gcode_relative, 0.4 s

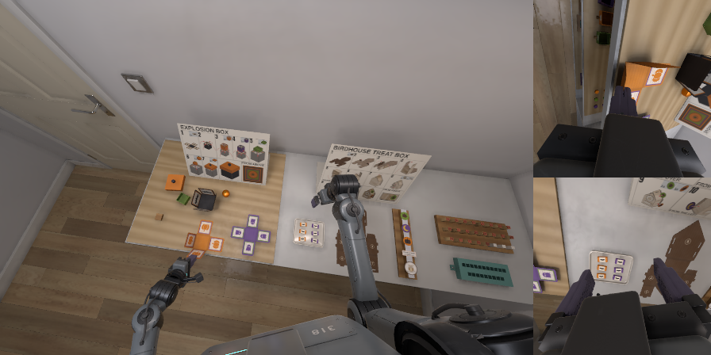R 358 -293 202, 0 0 -100, 0 -100 0, 94. L 255 311 74, 46 -17 -87, 82 -29 49, 0. Base. Camera 215 -11 989, 35 -7 -93, -20 -98 0

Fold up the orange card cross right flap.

T2 G91 G1 X25.6 Y-9.6 Z7.8 A8.6 B22.2 C1.8 S0.0
